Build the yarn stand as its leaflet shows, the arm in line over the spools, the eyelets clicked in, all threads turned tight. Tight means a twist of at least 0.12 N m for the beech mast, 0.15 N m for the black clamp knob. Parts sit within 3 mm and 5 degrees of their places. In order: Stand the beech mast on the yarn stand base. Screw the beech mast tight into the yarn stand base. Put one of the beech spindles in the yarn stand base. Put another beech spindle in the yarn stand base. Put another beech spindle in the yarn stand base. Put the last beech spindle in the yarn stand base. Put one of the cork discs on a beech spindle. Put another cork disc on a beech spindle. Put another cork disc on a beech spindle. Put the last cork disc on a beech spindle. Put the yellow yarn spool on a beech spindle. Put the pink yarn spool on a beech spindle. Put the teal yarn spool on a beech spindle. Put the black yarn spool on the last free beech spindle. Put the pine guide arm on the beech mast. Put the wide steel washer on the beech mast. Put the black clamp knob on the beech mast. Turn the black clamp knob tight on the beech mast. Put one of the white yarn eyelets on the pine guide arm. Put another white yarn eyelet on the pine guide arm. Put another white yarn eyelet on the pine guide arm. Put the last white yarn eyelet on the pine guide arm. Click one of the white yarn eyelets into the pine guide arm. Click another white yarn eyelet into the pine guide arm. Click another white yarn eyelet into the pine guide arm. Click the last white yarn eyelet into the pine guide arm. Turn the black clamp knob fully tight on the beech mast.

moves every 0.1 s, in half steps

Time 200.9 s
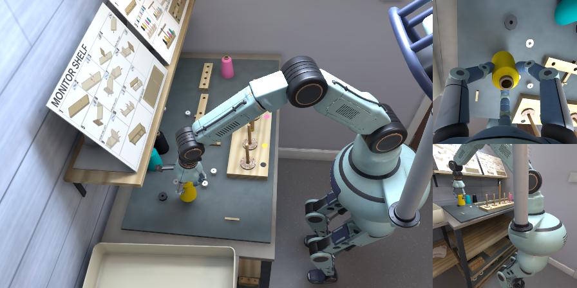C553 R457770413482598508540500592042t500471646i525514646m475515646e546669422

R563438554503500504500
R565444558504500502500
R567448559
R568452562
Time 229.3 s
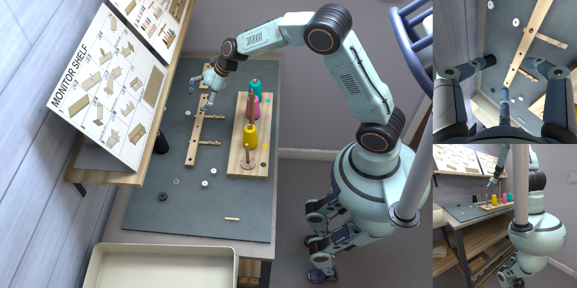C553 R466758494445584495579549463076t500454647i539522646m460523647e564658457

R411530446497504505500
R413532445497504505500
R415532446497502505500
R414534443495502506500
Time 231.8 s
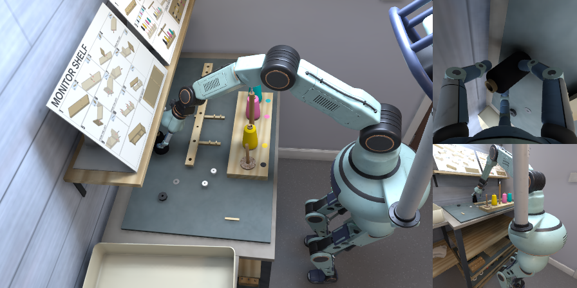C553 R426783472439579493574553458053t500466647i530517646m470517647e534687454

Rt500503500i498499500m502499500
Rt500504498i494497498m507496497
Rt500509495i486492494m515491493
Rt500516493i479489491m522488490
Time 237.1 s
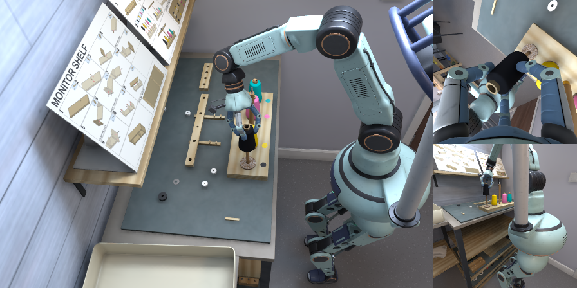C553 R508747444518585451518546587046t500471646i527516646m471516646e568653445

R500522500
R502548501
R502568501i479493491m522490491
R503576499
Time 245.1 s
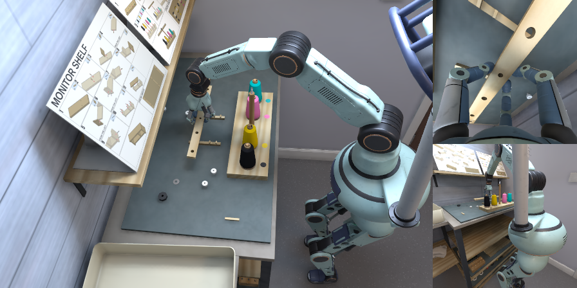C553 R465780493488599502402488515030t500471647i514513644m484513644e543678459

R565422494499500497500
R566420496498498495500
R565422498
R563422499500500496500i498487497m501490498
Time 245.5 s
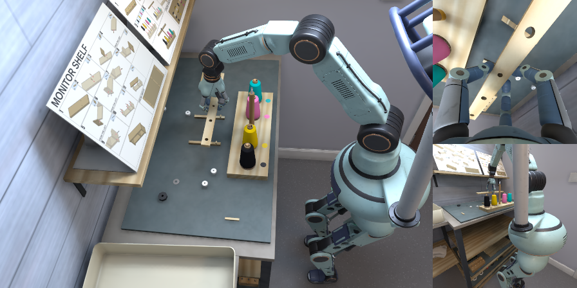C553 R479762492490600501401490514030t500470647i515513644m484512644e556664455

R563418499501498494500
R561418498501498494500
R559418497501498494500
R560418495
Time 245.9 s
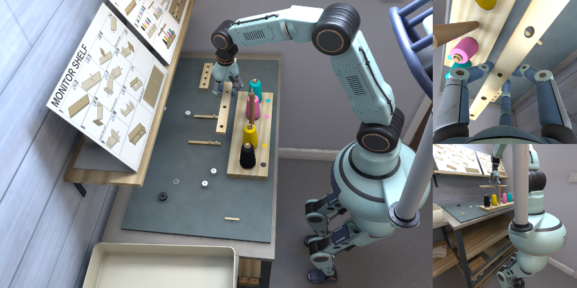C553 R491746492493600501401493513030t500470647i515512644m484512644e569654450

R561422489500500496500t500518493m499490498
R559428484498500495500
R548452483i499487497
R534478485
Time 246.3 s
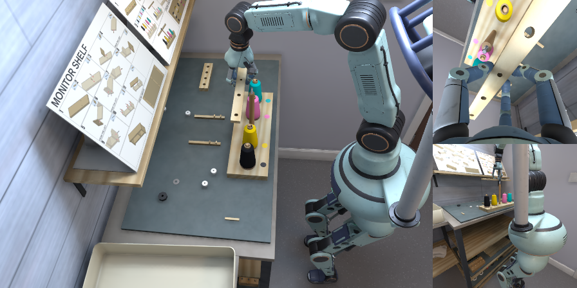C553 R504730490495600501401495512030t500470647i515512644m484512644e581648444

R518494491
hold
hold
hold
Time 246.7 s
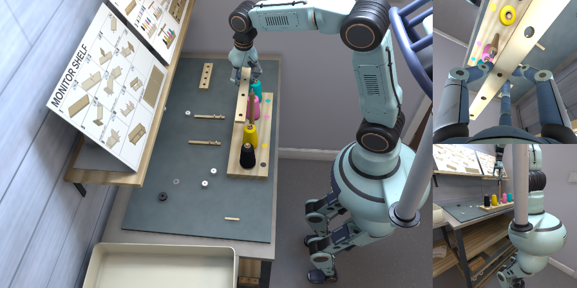C553 R508729488496600501401496512030t500470647i515512644m484512644e583647443

R516504490497498492500t500519493m499490499
R530510479497496488500
R527514482498498490500
R514514489498500495500
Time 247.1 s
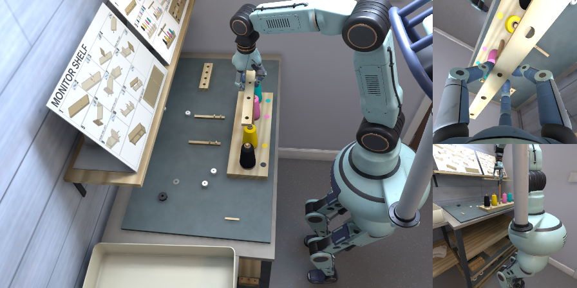C553 R512731485502600499401502511030t500470647i515512644m484512644e584646442

R506508496
hold
hold
hold
R500504500i500488498
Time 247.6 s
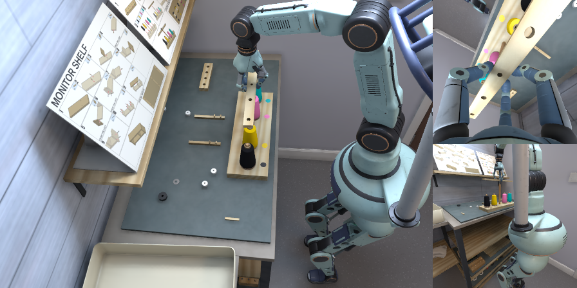C553 R513732484503600499401503511030t500470647i515512644m484512644e584646442

R500508500
R500510500
R500508500
Rt500518493m498491498
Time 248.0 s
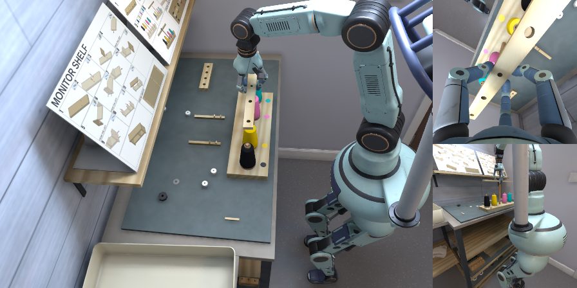C553 R513734484503600499401503511031t500470647i515512645m484512644e583647442

hold
Ri501489498m498491499
Ri500488497
R500502500t500519493i499487497m499490499
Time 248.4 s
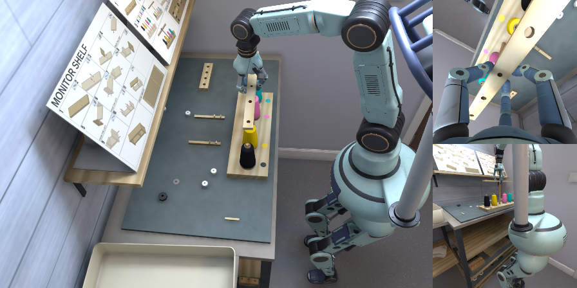C553 R513734484503600499401503511031t500470647i515512645m483512644e583647442

R500512500
R500522500i500488497
R500524500
R500520500
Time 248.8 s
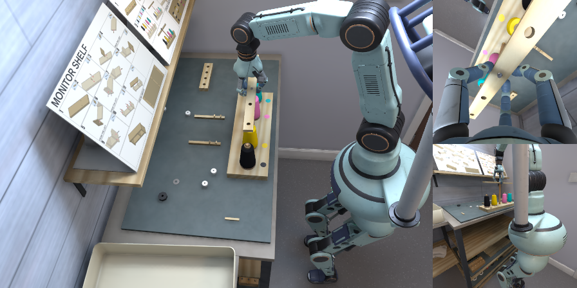C553 R513738484503600499401503511031t500470647i515512644m484512644e582647443

R501512498
hold
hold
hold
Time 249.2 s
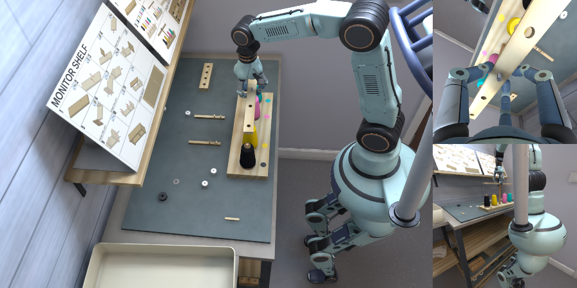C553 R513739484503600499401503511031t500470647i515512644m484512644e582647443

R500498500t500509497i499496499m500496499
Rt500501500i499500500m501500500
R499496502t500498500i502501500m498501500
R499492502t500496500i504501500m496502500
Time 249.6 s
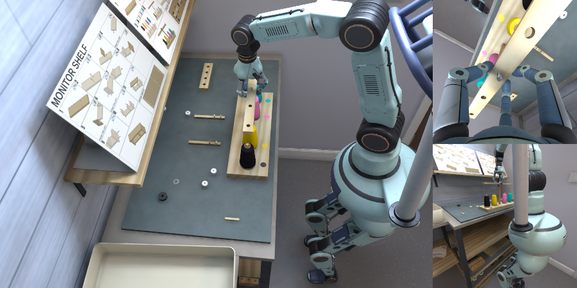C553 R513739484503600499401503511032t500468647i515513644m484513645e582647443

R500480500t500490499i515506501m487506501
R501466498t500489499i518507502m484507502
R500460500t500495500i514505502m487505502
R500464500t500501500
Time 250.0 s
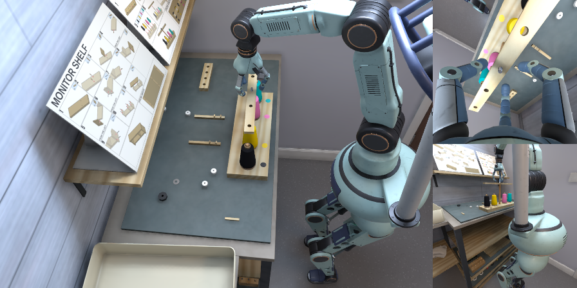C553 R513732484503600499401503511060t500458647i530519646m470519646e584646442

R500480500
Ri502500500
Rm499500500
R500500500i501500500
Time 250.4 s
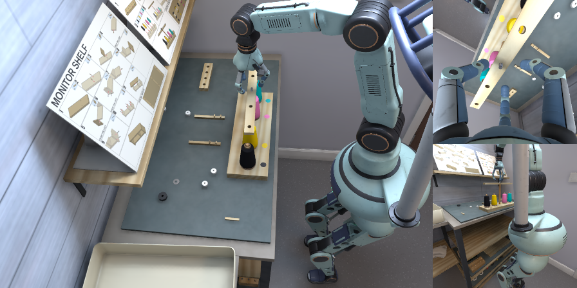C553 R513730484503600499401503511062t500461647i533519647m467519647e584646442

R497500496500498500500t500506500i495497500m505497500
R482502482499496502500t500513500i490494500m510494500
R463506467498496504500t500513500i490494500m510494500
R443510448498490508500t500513500i490494500m510494500
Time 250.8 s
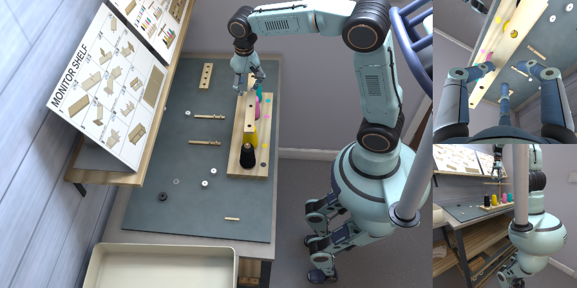C553 R509730480502600498400502509043t500471647i526515647m474515647e583647442

R433516437497484510500t500513500i490494500m511494500
R429528435498480513500t500512500i490494500m511494500
R431540440500478513500t500506500i491495500m505497500
R431552445501478512500t500504500i495497500m505497500
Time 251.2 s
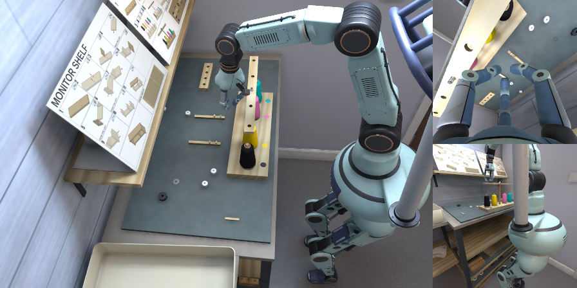C553 R496735468495600498400495497020t500484647i517510647m484509647e577649441

R433560450503478512500t500503499i498499499m503498499
R433564455506478512500t500507497i494497496m508495496
R434564457506478512500t500500499i499499500m502499500
R433566459506478510500t500498501
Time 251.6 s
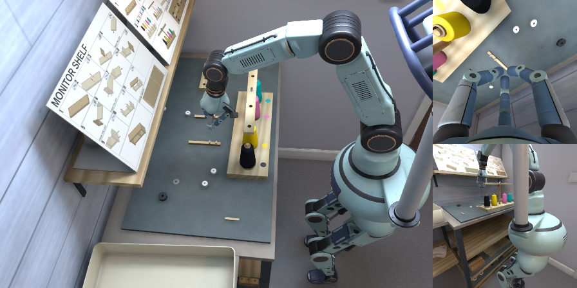C553 R479750456487599499403487477007t500489645i511506645m490506645e566654440

R434566462506478510500
R433568463509480509500
R431568463509480509500
R429568464509480509500
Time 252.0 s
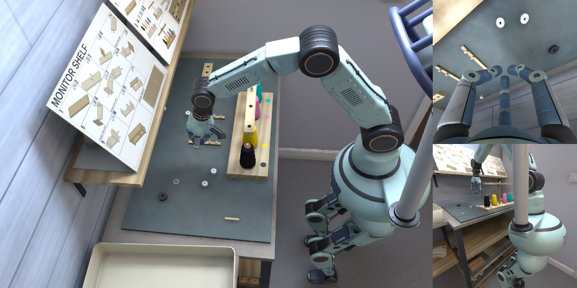C553 R466763448482598503408484463012t500486647i512507647m488507647e553663438

R430566466509482509500
R429564468512482508500
R425564466513482506500
R427562467513484506500
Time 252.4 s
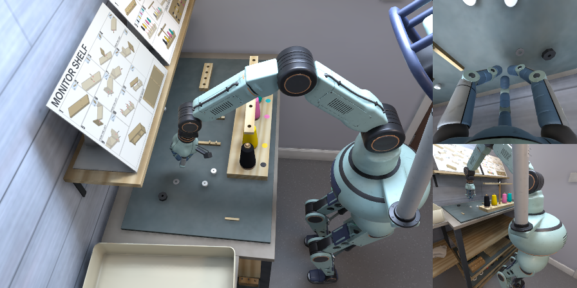C553 R448779440476597508416483448012t500486647i512507647m488507647e539676434

R431560469513486506500
R445552476509488504500
R464542487505492504500
R482524496
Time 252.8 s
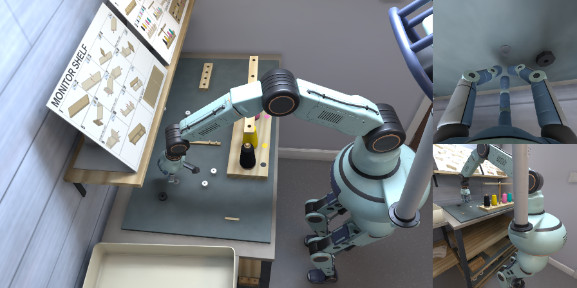C553 R436790434473595512422485440012t500486647i512507647m488507647e530689430

R496508500501500503500
hold
hold
R479502512503500508500
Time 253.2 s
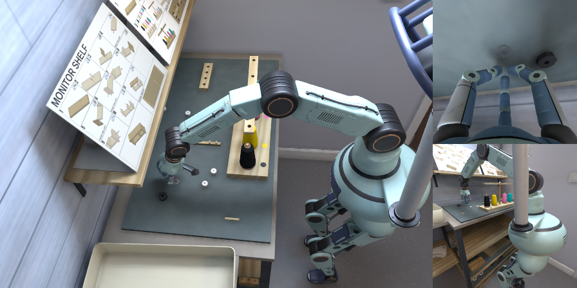C553 R436791434471595512422484439012t500486647i512507647m488507647e530690430

R453504524507500517500
R433504532511500523500
R423504536512500526500
R436500527510500520500
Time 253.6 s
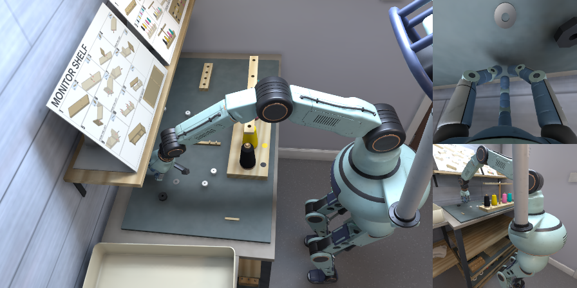C553 R424792440460590518424478438012t500486647i512507647m488507647e526697431

R456494519506500514500
R480494508503500508500
hold
R500500500
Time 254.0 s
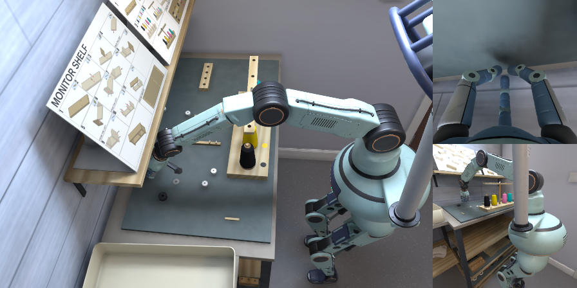C553 R416791443452585521427474437012t500486647i512507647m488507647e525700431

hold
R503500499
R522500491498500495500
R547500480495500487500
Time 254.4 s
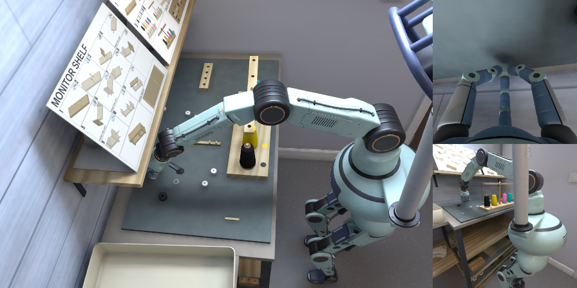C553 R418792442453586521426475437012t500486647i512507647m488507647e525698431

R569500471491500478500
R578500467488500474500
R565500471489500477500
R540500481491500482500
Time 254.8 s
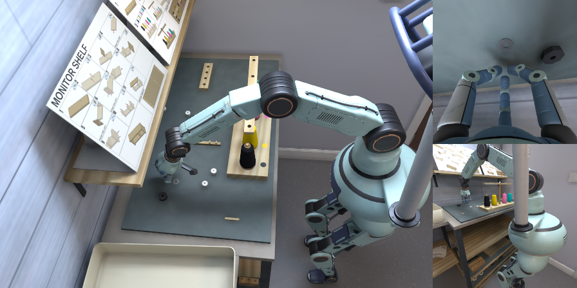C553 R434791436469594514422483439012t500486647i512507647m488507647e530690430

R520500492
hold
hold
hold
R501510498
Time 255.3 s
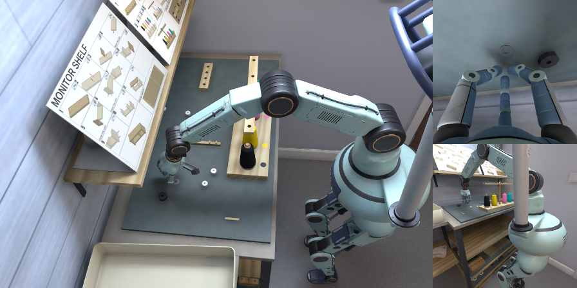C553 R436791435471595512422484439012t500486647i512507647m488507647e530689430

R502520496
R502522496
R501516498
R500512500
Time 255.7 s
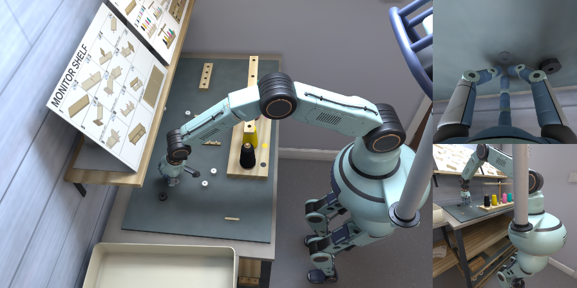C553 R436795434471595512422484440012t500486647i512507647m488507647e529691430

R503512499
R514508494
R528506487t500499500
R542506482
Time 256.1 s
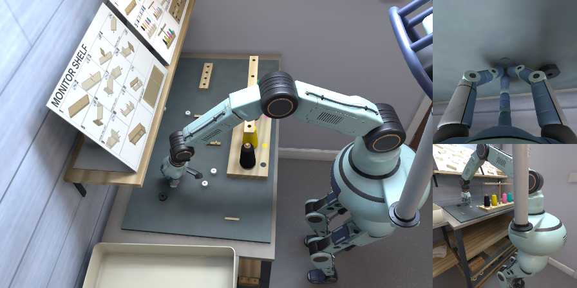C553 R439796433471595512422484439009t500489646i511507646m488507647e530689429

R548504479t500497501
R551504478t500496502
R548504479t500495502i503500501
R542504482
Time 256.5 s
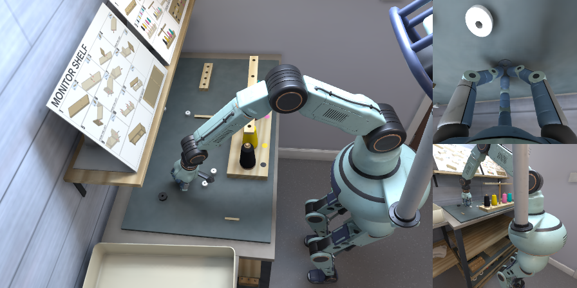C553 R449796429471595512422484439009t500488645i510507646m488507647e535682427

R533504487t500495502i503500501
R519504493t500494502i504500501
Rt500494503
hold
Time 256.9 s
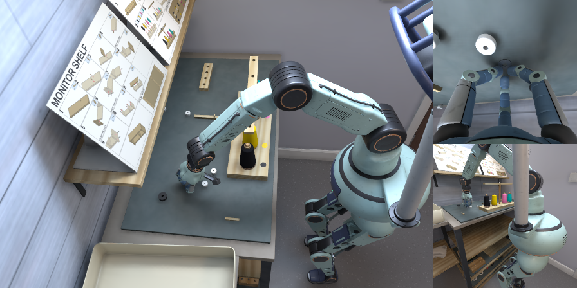C553 R454796427471595512422484439010t500487646i511507646m488507647e537679426

hold
R503506499t500494503
R503502499t500485502i510504501m493504500
R503494499t500483502i511505501
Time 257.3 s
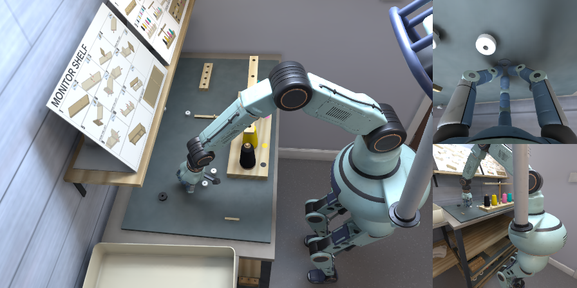C553 R454796427471595512422484439014t500486646i514507646m487507647e537679426

R503486499500500496500t500483502i511505501
R503486499498496490500t500489501i503502500
R504488497495492487500t500502500i498500500
R506490496494490480500t500507499
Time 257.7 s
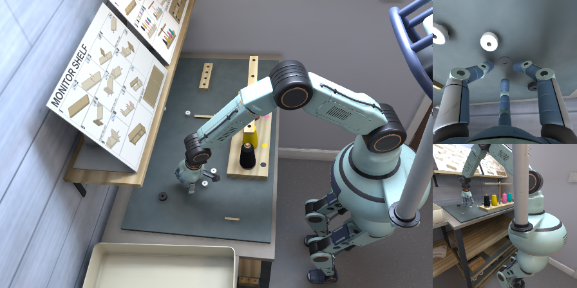C553 R455794427477597510423488437035t500469648i522512647m482511647e537679427

R506490496494486475500t500508499
R507492499491484473500t500505499
R506494501490486475500
R504496500491490482500
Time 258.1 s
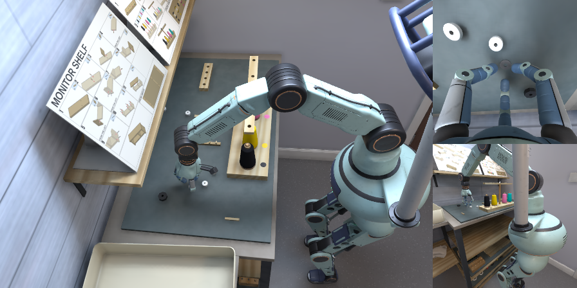C553 R457792426495600503429498430028t500477647i520511647m481511647e534683429

R503500499494494488500
R502500501498496495500
hold
R500500500
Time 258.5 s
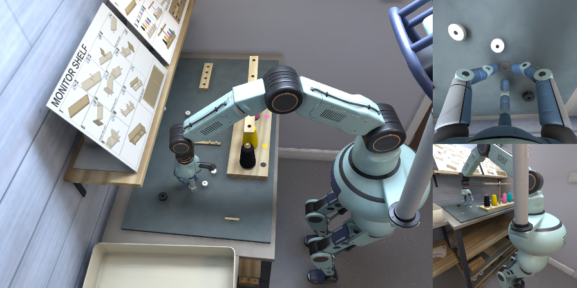C553 R457791426500600500431500427028t500478647i520511647m481511647e532685430

hold
R500504500
R497518501
R497530501
R497526501
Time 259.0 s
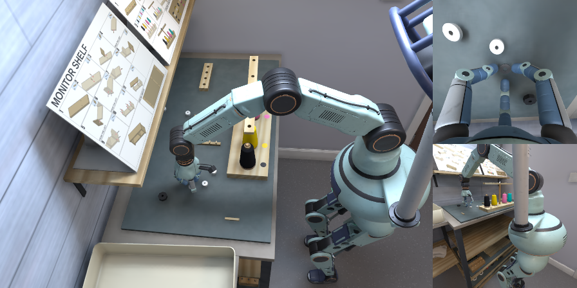C553 R457795426500600500431500427028t500478647i520511647m481511647e531687429

R499518502
R500508500
R500506500i499500500
hold
hold
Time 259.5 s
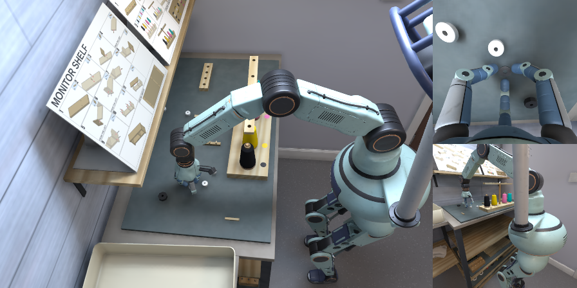C553 R457797426500600500431500427028t500478647i519511647m481511647e531688429

Rt500506500i495498500m505497500
hold
Ri495497500
Rt500506500i494497500m505497500
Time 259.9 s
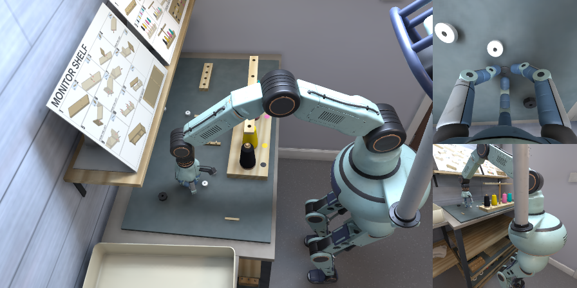C553 R457797426500600500431500427020t500483647i518510647m486508647e531688429

Rt500506500m505497500
Rt500506500i494497500m505497500
Rt500506500i493497499m505497500
Rt500506500i492496499m505497500
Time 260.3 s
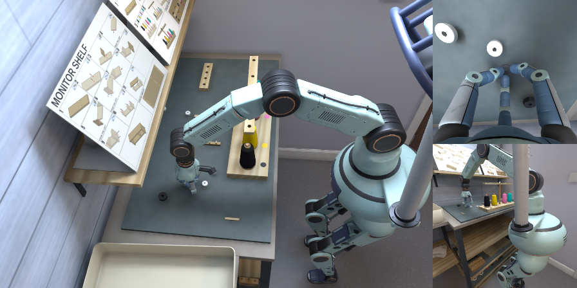C553 R457796425500600499431500427011t500490647i517509648m491506647e531688429

Rt500506499m505497499
Rt500501499i491496498m502499499
Ri491495498
Ri491495498
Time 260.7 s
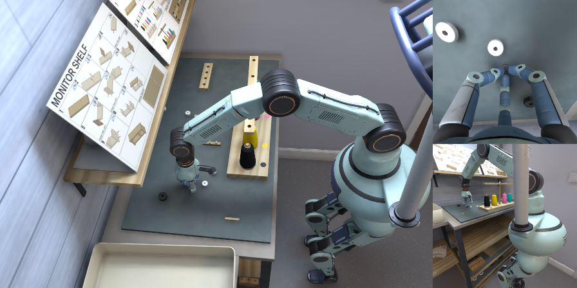C553 R457796426500600499431500427008t500490648i513508648m491505648e531688430

Rt500506498i494496497m507496497
Rt500510496i491495494m512494494
Rt500513494i488492492m516492491
hold
R503504499
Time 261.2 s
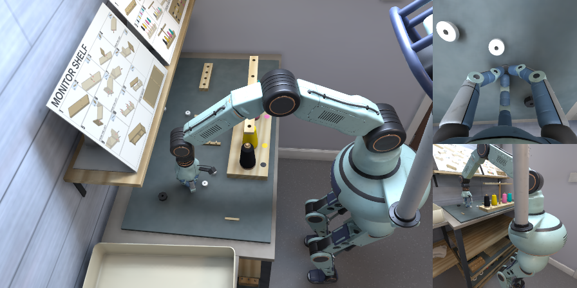C553 R457796426500600500431500427008t500490648i513508648m491505648e531688430

R503492499
R505474504
R517450519497494501500
R533434533496490503500
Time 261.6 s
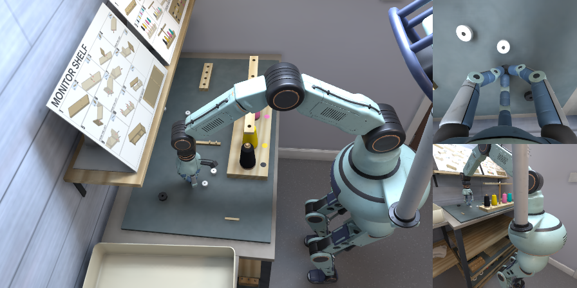C553 R459789429499600499433499425008t500490648i513508648m491505648e534683431

R542426547496488503500
R548428556495486502500
R549432564495486502500
R548434565496488500500
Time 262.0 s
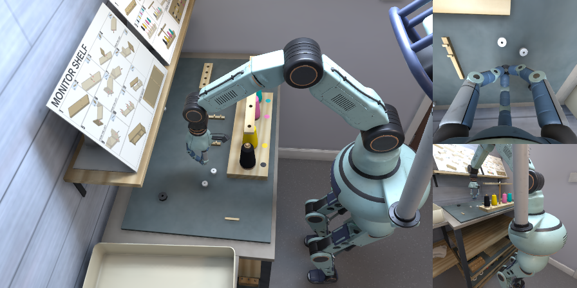C553 R469773442497600495441494419008t500490648i513508648m491505648e545669437

R550432566496488500500
R548434565496490498500
R548438565496492498500
R550438566498492499500
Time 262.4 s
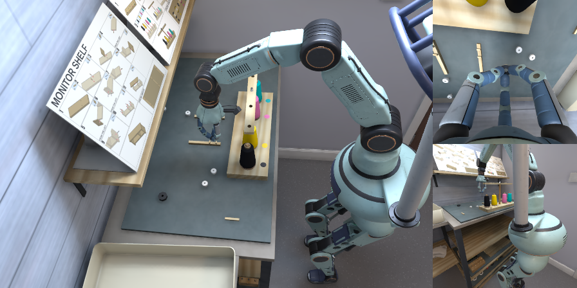C553 R480759456497600491447491415008t500490648i513508648m491505648e557660442

R553436565499494497500
R556436563502496496500
R558436559502496496500
R562436556504496497500
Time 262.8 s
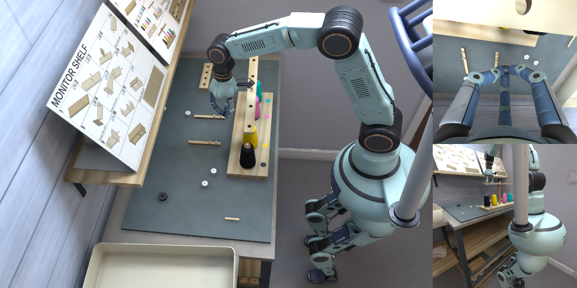C553 R493744470499600492450492414007t500490648i513508648m491505648e568653445

R563438554505498498500
R564440551506498496500
R569442546508498497500
R563448539508498497500
